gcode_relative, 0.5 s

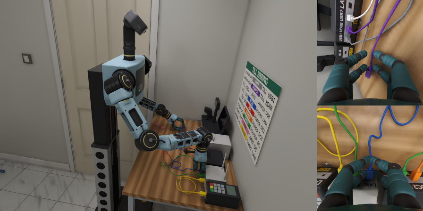R 486 -156 48, 1 -1 -100, -6 100 -1, 0, tips 19 -4 131, 19 5 131, -19 13 131, -19 -14 130. L 373 313 30, 80 5 -59, -56 -28 -78, 12, tips 19 14 131, 19 -14 131, -19 -14 131, -19 14 131. Base. Camera 367 -1021 798, -13 90 -41, 98 17 6

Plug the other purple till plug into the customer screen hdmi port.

T2 G91 G1 X-7.7 Y-1.1 Z18.3 A0.1 B14.7 C2.5 S11.8
